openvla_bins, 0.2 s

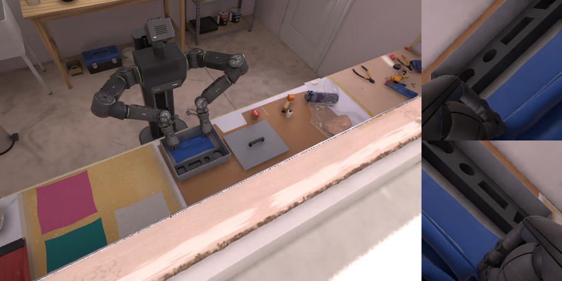R -200 34 1421, -4 55 84, 51 73 -45, 0, tips 11 36 103, 18 41 105, 2 43 106, -11 38 102, -23 40 91. L -43 -29 1475, -10 57 82, -42 -77 49, 0, tips 13 -42 103, 18 -40 105, 3 -40 104, -11 -38 102, -24 -40 92. Base. Camera 1248, 7 -56 -83

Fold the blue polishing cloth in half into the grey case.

128 128 128 128 128 128 0 128 128 128 128 128 128 128 128 128 128 128 128 128 128 128 128 128 128 128 128 128 0 128 128 128 128 128 128 128 128 128 128 128 128 128 128 128 128 128 128
